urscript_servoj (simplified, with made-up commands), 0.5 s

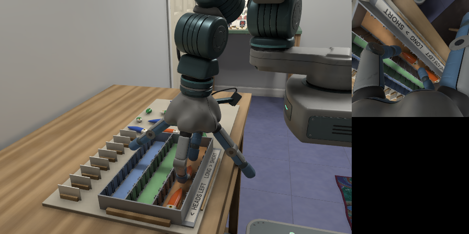R joints 13 -85 30 116 7 32 -21, 370 296 41, 11 0 -99, 2 100 0, 62, tips 0 -41 157, 123 0 139, 0 41 158, -123 0 139. Torso joints 573. Base. Camera 235 796 370, 28 -88 -39, -96 -29 -4
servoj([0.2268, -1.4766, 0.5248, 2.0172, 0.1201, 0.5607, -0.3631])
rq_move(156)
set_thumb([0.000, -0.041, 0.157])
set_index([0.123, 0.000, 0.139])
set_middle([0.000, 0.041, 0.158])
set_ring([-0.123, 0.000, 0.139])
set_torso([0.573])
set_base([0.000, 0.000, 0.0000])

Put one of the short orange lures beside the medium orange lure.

servoj([0.3547, -1.4946, 0.4345, 2.1089, 0.0147, 0.4220, -0.4156])
rq_move(201)
set_thumb([0.000, -0.025, 0.157])
set_index([0.124, 0.000, 0.137])
set_middle([0.000, 0.025, 0.158])
set_ring([-0.124, 0.000, 0.137])
set_base([0.000, 0.000, 0.0003])
